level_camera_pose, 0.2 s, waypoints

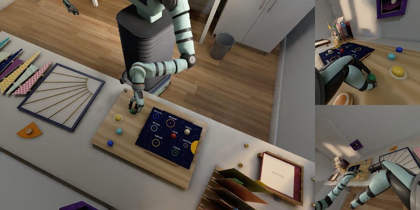R -323 478 742, 93 24 -27, -33 28 -90, 81, tips 13 -10 103, 18 89 104, 3 90 105. L -79 763 330, -46 81 -37, -63 0 78, 13, tips 13 -21 105, 13 -57 105, 5 -36 62. Base. Camera 807, 6 90 43, 100 -7 0
R419620436593524473467528410081t500500500i500500500m500500500 L480691332454581463437500578013t500500500i500500500m500500500 B500500500

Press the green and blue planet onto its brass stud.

L480691332454581463437500578007t500496500i500506500m500500499
